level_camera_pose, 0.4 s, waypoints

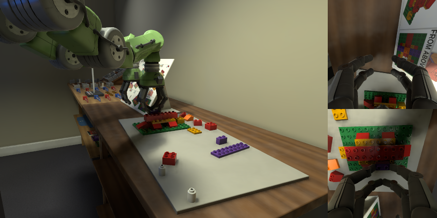R -45 198 841, 0 100 0, -91 0 -41, 25, tips 18 -20 146, 18 21 146, -18 5 141, -18 -5 141. L -141 193 1002, 0 100 0, 87 0 49, 41, tips 18 28 147, 18 -29 147, -18 -28 147, -18 29 147. Base. Camera 1018, 0 23 97, 100 0 0
R489550460500600500409500459025t500500500i500500500m500500500r500500500 L465548500500600500587500549041t500500500i500500500m500500500r500500500 B500500500

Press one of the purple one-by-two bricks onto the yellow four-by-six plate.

R489550459500600500409500459010t500525488i500463481m500480488r500520489
